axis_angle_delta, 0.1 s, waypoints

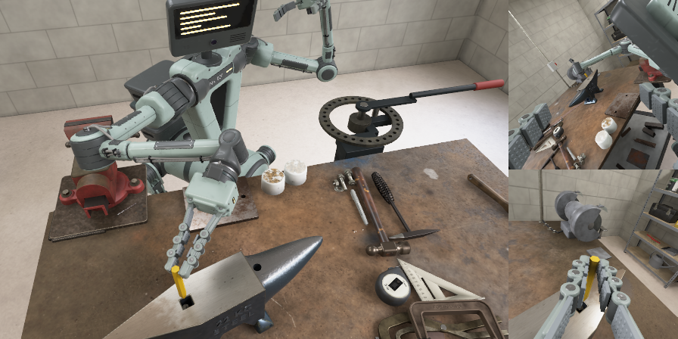R 526 -672 255, 19 -95 -27, -98 -20 0, 13. L 325 112 375, 6 -100 -7, -94 -4 -34, 116. Camera 802 -882 782, -38 61 -69, 85 53 0

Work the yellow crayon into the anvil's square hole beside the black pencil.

right position: 0.1 -0.1 -1.8; rotation: 0.96 -0.25 -0.10 0.2; gripper: 0.0
left position: 0.0 0.0 0.0
